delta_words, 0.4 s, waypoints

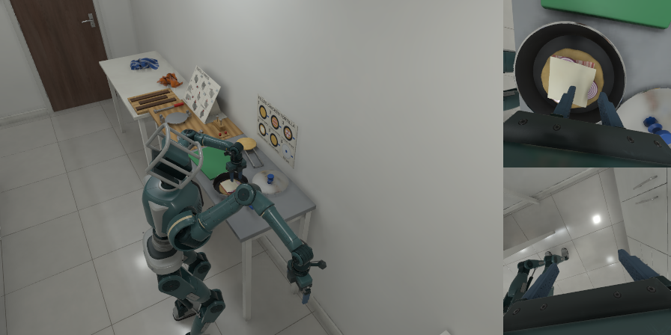R 187 1255 779, 0 100 0, 39 0 -92, 110. L -82 1375 1562, -4 100 -2, 86 5 51, 42. Base. Camera 1439, 0 64 77, 100 -1 0

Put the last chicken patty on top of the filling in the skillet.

R left 1 down 1 L left 6 up 22 away 67 tipaway 4 cw 3 tipright 10 open 3 B500500500
